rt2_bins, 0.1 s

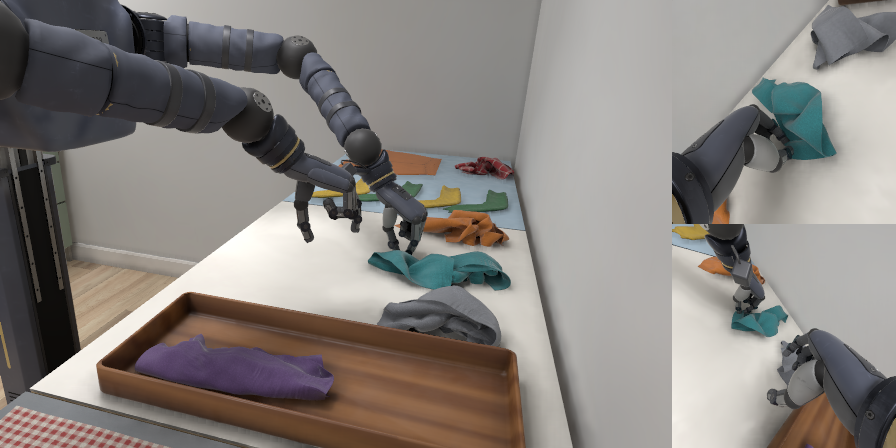R 581 -45 128, 12 7 -99, 84 53 14, 40, tips 15 9 124, 15 84 125, 6 44 74, -10 40 66, -21 39 60. L 665 164 17, 0 0 -100, -97 23 0, 0, tips 16 -40 123, 17 -55 124, 7 -45 63, -10 -43 56, -22 -42 51. Base. Camera 781 -744 401, -25 91 -34, 96 28 4

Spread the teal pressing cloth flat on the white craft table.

0 128 128 128 128 128 128 150 128 128 128 128 128 128 128 128 128 128 128 128 128 128 128 127 129 132 128 128 128 255 128 128 128 128 128 128 128 128 128 128 128 128 128 128 128 128 128 128
